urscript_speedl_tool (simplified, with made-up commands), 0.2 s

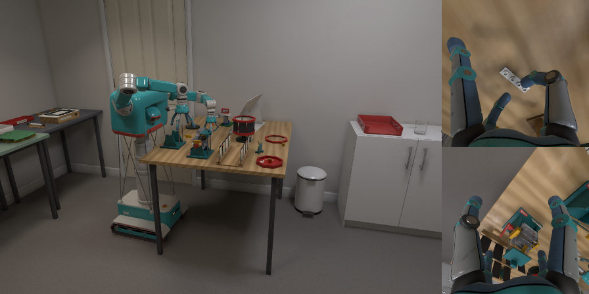R -230 489 1729, -1 100 0, 32 0 95, 126, tips 0 -73 123, 72 0 123, 0 72 123, -72 0 123. L -78 690 2247, 0 100 0, 100 0 2, 26, tips 0 20 111, 92 0 112, 0 -20 111, -94 0 110. Base. Camera 714, 0 34 94, 100 0 0

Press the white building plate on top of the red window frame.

right: speedl(in_tool([0.000, 0.000, 0.000, 0.00, 0.00, 0.00]), a=5)
right: rq_move(0)
right: set_thumb([0.000, 0.000, 0.000])
right: set_index([0.000, 0.000, 0.000])
right: set_middle([0.000, 0.000, 0.000])
right: set_ring([0.000, 0.000, 0.000])
left: speedl(in_tool([-0.001, 0.001, 0.077, 0.00, 0.00, 0.00]), a=5)
left: rq_move(203)
left: set_thumb([0.000, 0.000, 0.000])
left: set_index([0.000, 0.000, 0.000])
left: set_middle([0.000, 0.000, 0.000])
left: set_ring([0.000, 0.000, 0.000])
set_base([0.000, 0.000, 0.00])
